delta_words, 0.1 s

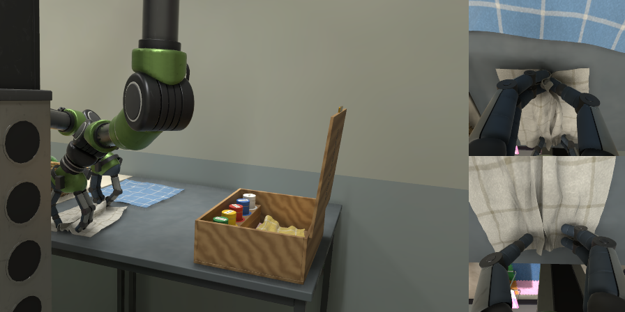R -399 384 1033, 1 100 0, 98 -1 -20, 44, tips 0 -31 145, 12 30 146, -12 30 146. L -366 382 1223, -1 100 0, 94 1 -34, 0, tips 0 7 141, 12 -6 144, -12 -5 145. Base. Camera 1200, 1 18 98, 100 -5 0

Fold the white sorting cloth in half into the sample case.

R down 4 near 1 tipaway 0 close 16t500504500i500495500m500496500 L right 0t500486493i500512494m500516491
